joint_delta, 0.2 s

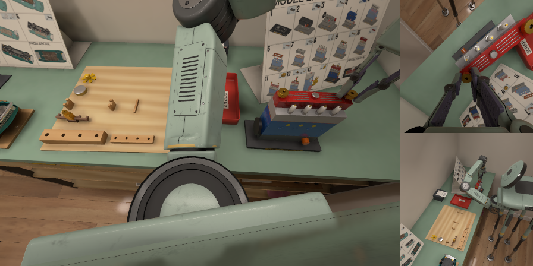R joints 7 111 61 103 61 111 112, 409 -369 202, 0 0 -100, 80 61 0, 20. Torso joints 558. Base. Head -8 61. Camera 221 -10 449, 48 -7 -88, -15 -99 0

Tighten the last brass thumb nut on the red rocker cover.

R505494496501504510762480 B500500500
